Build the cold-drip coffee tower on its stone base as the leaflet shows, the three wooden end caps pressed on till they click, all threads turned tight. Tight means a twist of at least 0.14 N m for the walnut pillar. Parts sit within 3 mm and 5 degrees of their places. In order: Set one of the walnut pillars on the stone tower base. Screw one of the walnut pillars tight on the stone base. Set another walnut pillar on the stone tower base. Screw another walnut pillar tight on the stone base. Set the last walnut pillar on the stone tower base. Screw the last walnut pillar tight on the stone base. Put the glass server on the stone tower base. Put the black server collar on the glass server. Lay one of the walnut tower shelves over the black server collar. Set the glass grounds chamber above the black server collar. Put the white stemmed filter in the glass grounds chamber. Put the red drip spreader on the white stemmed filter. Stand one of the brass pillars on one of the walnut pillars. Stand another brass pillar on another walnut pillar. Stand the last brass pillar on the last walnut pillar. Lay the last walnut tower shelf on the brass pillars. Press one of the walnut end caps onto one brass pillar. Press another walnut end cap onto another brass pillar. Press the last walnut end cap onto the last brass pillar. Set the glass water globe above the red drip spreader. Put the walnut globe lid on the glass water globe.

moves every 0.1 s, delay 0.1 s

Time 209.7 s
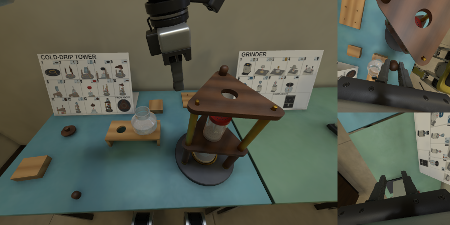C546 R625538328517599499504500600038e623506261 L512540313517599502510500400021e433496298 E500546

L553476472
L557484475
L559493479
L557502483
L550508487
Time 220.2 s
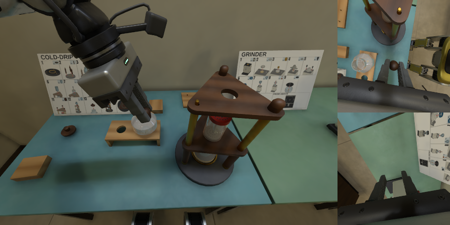C546 R625538328517598499504500600038e623506261 L495546296534594499496500400020e405502288 E500546

L550472505
L541481504
L525495503
L511506502
L503508501
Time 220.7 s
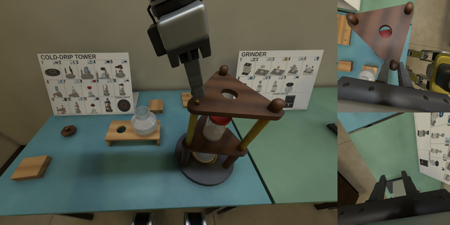C546 R625538328517599499504500600038e623506261 L518534299534594499496500400020e428492295 E500546

hold
hold
hold
L499507500
L500515500
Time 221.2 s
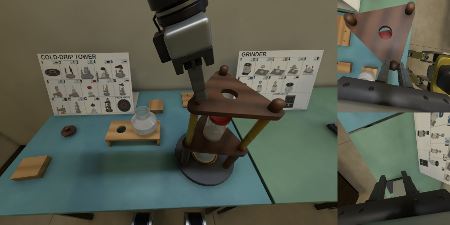C546 R625538328517599499504500600038e623506261 L519536299534594499496500400020e429493295 E500546

L500518500
L500517500
L499512500
hold
hold
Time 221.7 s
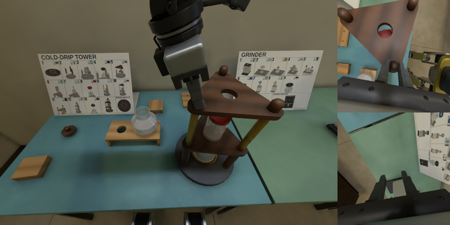C546 R625538329517599499504500600038e624506261 L519542299536593499497501400021e428496297 E500546

hold
hold
L500503500
L500497500
L500496500
hold
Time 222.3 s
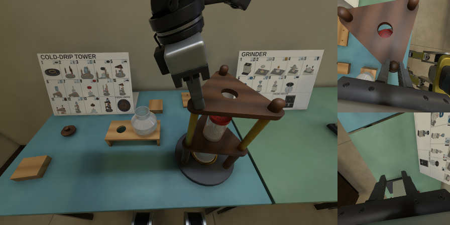C546 R625538328517599499504500600038e623506261 L519541299535594499496500400020e428495296 E500546

hold
hold
L500501500
L499503500500500500517
hold
hold
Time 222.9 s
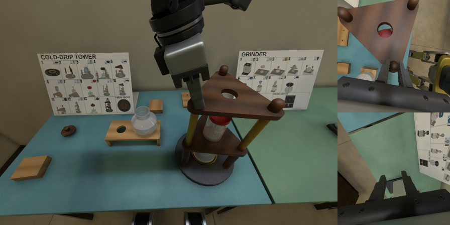C546 R625537328517599499504500600038e623506261 L519542299535594499496500400034e428496296 E500546

hold
L500498500
L500487500
L499476501e502488494
L492478507500501504500
L482488515500502507540
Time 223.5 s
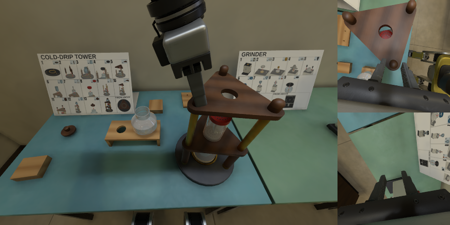C546 R625538328517599499504500600038e623506261 L519536299534594499496500400037e428493295 E500546

L469504526500503508540
L458517535501503509538
L454529537502505514500
L455536535502507521500
L456542533503508526500
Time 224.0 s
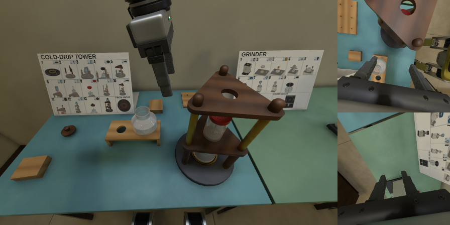C546 R625537328517599499504500600038e624506261 L501540313518598499490500400080e423496295 E500546

L458545531505509529500e515504507
L462549527506509528500
L470550522506508524500
L481544514504505516500
L491534507503503508500
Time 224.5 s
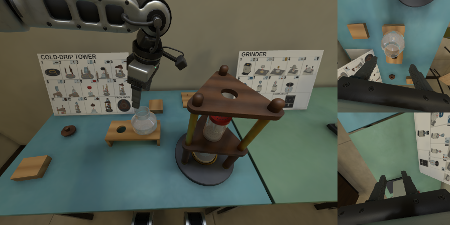C546 R625537328517599499504500600038e623506261 L480564329471595507475499403080e430501299 E500546

L497519503502502503500
L500507500
hold
hold
L501510500
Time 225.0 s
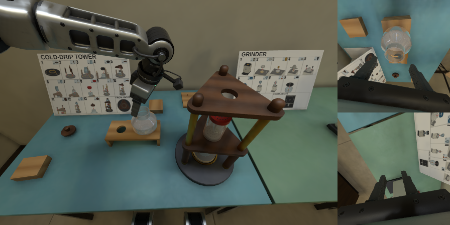C546 R625537328517599499504500600038e623506261 L478574331464593510472500404080e432505301 E500546

L501520500
L500524500
L500521500
L500513500
hold
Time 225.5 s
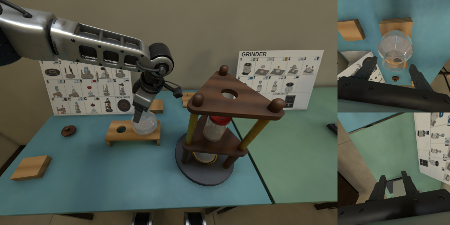C546 R625537328517599499504500600038e623506261 L478583331464593510472500404080e433510303 E500546

hold
L500500500500500500469
hold
hold
hold
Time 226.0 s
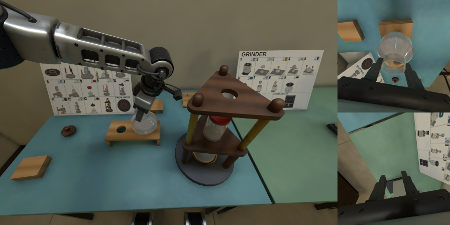C546 R625537328517599499504500600038e623506261 L478584331464593510472500404054e433510303 E500546

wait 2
L500489500
L500478500
L500470500
L500465500500501500500
L501454502500507500500e497476491
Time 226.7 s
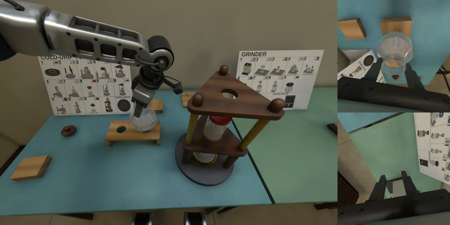C546 R625537328517599499504500600038e623506261 L478576331464593510472500404054e432507302 E500546

L501443503500514500500e495470487
L501437503500517500500
L502436505501517500500
L503436506501517500500e502469483
L505437506500518501500e505467480
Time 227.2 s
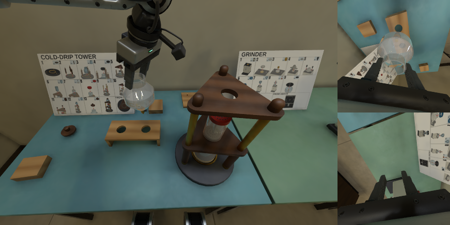C546 R625538328517599499504500600038e623506261 L479547332468593519450500413054e429493295 E500546

L514439502500525501500e509470481
L525444497500533500500e511473482
L537453490501540500500e511480486
L545464485501545500500e511489493
L549474481500547500500e512496498
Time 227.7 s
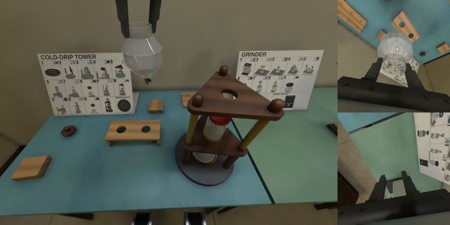C546 R625538328517599499504500600038e623506261 L489516332482593532413500451054e434478286 E500546

L551480479500547500500e514499502
L552485477500546500500e517502504
L553488476500546500500e520504506
L553490475500546500500e523506507
L551491474500546500500e526507507
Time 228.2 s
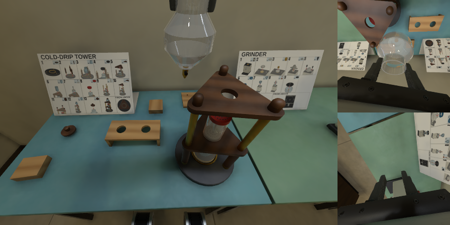C546 R625538328517599499504500600038e623506261 L517505320513593535406500535054e443478287 E500546

L546495476500542500500e527510508
L538499480500534500500e525513509
L524506487500522499500
L510511494501510500500
L502508498501503500500
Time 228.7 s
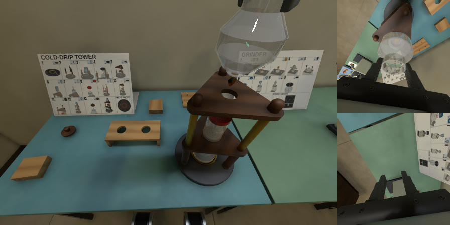C546 R625538328517599499504500600038e623506261 L538504308532593519449500586054e455483291 E500546

hold
L500500500
hold
L499501500
L499508500
L500516500
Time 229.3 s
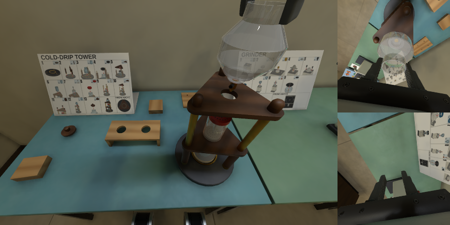C546 R625538328517599499504500600038e623506261 L539507308533593518452500587054e455484292 E500546

L500520500
L500520500
L500519500
L499517500
L499511500
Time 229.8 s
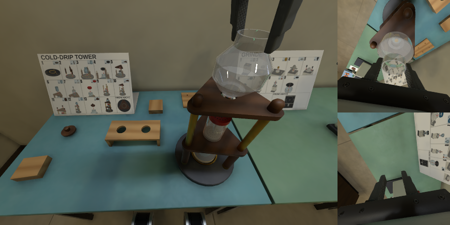C546 R625538328517599499504500600038e623506261 L539517308533593519451500587054e453489295 E500546

hold
hold
hold
L500501500500500500520
hold
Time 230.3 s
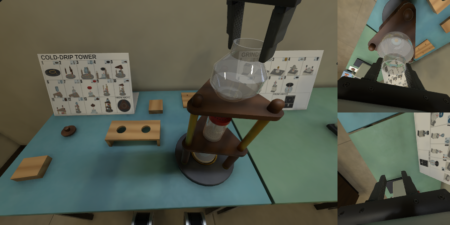C546 R625538328517599499504500600038e623506261 L539520308533593518451500587056e452490296 E500546

hold
hold
L500494500
L500483500
L495476501500499500500
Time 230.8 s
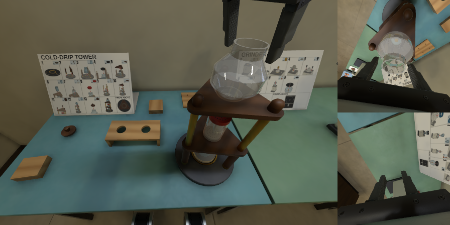C546 R625538328517599499504500600038e623506261 L539518308533593518451500587074e452490296 E500546

L484477502500496500500
L467488506500490500500
L450503509500485500500
L441516511500482500471e446506497
L438523512499482500500e444510494
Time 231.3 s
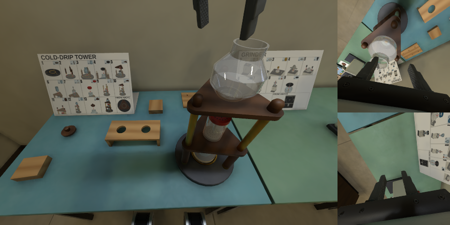C546 R625538328517599499504500600038e623506261 L522513311530592524437500578074e442487294 E500546

L439526511499482500500e445513491
L439528510500482501500
L440529510500482501500
L441530510499483500500
L441532510499483500500
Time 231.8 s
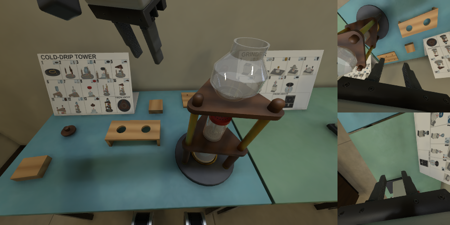C546 R625538328517599499504500600038e623506261 L490527317520592532415500553045e412495289 E500546

L441533510500483501500
L442533510500483501500e462523473
L442533510500483501500e465523470
L443534510500484500500e469523468
L443535510500485500500
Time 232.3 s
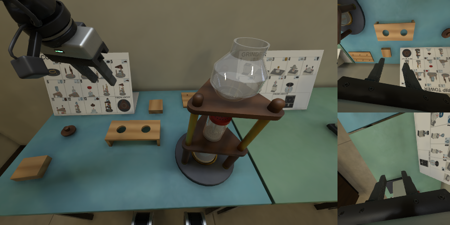C546 R625538328517599499504500600038e623506261 L458545323509593537403500523045e390508276 E500546

L444536511500485501500
L445538510499485501500
L447539510500485500500
L447539511500486500500
L448541511500487501500
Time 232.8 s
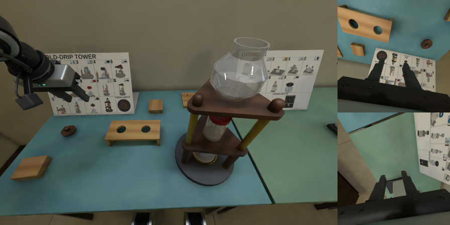C546 R625538328517599499504500600038e623506261 L428566328499593537400501496045e378521259 E500546

L449542511500488501500
L450543510500488500500
L451544510501487500500
L452545510501486500500
L454545510500485500500
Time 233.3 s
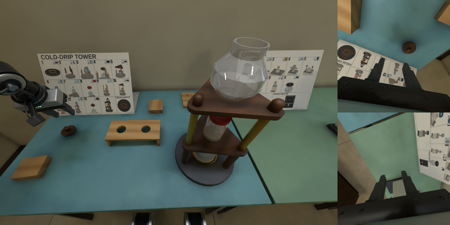C546 R625538328517599499504500600038e623506261 L401589334490593536404500472045e375528250 E500546

L463540509500485500500
L476533506500487500500e503503512
L488521503501491500500
L496508502
L499502500
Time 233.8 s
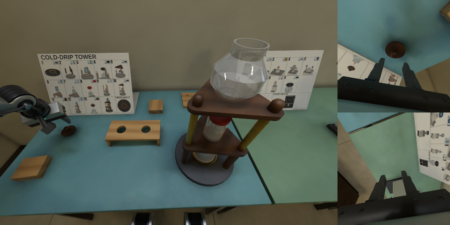C546 R625538328517599499504500600038e623506261 L386607337482593533412500452045e376531254 E500546

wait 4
L501500501
hold
hold
hold
L500505500
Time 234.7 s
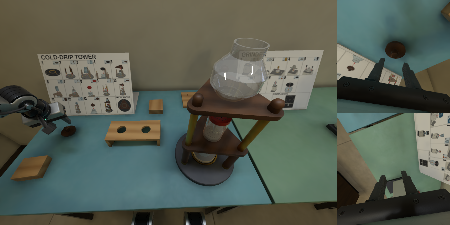C546 R625538328517599499504500600038e623506261 L386607337482593533412500452045e376531254 E500546

L500511501
L500513501
L500512500
L500514500
L500518500
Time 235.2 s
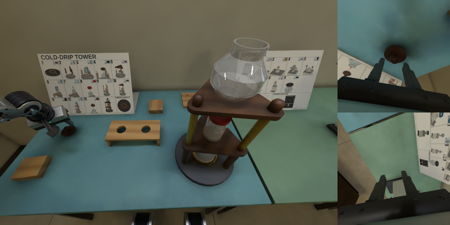C546 R625538328517599499504500600038e623506261 L386612338482593533412500452045e377532256 E500546

L500513500
L500504500500499500500
hold
L500500500500500500460
L500500500500500500460
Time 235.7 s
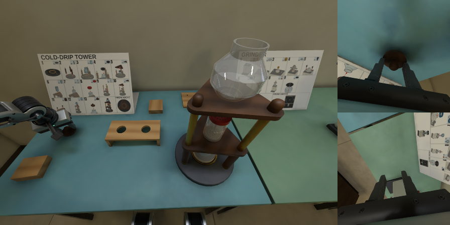C546 R625538328517599499504500600038e623506261 L386617338482593533413500451043e378533258 E500546

L500500500500500500472
hold
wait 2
L501485500500501500500
L502467500500503500500
L507451499500506500500
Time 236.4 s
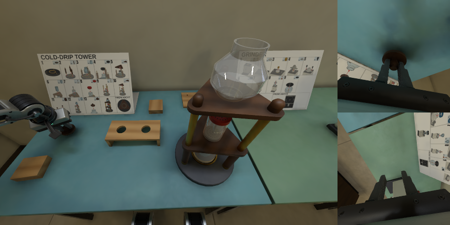C546 R625538328517599499504500600038e623506261 L386612338482593533412500452020e377533257 E500546

L512443497499508500500
L520440496499510500500
L527441495500512500500
L533444494500514500500
L538448492500514500500
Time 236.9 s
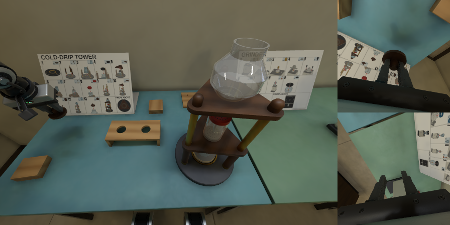C546 R625538328517599499504500600038e623506261 L396582336489593536405500469020e375528250 E500546

L543451492499515500500e503487507
L547454491499516500500
L550457490500516500500
L552461489500517500500
L554462490500517500500
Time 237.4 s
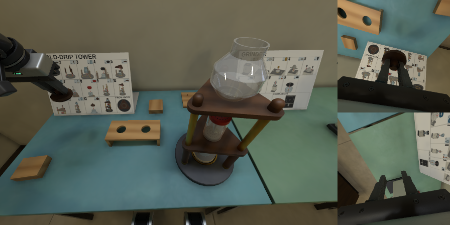C546 R625538328517599499504500600038e623506261 L420556330499592538400500497020e376521254 E500546

L555464490499516500500
L556465490499515500500
L556467489500515499500e521474528
L557469489500514499500
L557470489500514500500
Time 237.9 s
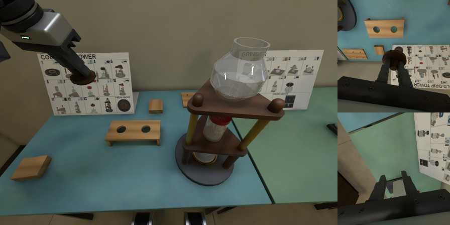C546 R625538328517598499504500600038e623506261 L450537325510593536404500526020e385511268 E500546

L558471490500514500500
L559472490500514499500e536474526
L560473490500513499500e540473523
L560475490500513499500e543475521
L560476490500513500500
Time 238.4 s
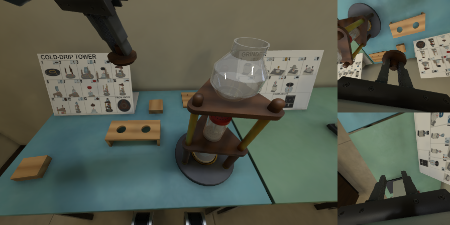C546 R625537328517598499504500600038e623506261 L482522319518593532413500550020e404496283 E500546

L560476489500513500500
L561478489500513499500
L561479490501513499500
L561479490501515499500e553485503
L561481489500516499500e554487499
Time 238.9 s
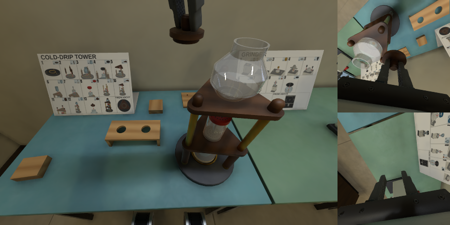C546 R625538328517598499504500600038e623506261 L515510313526593527428500570020e431486291 E500546

L556486490500516499500
L547493491501516500500
L530503494501513499500
L514511497500508499500
L503509500500504500500
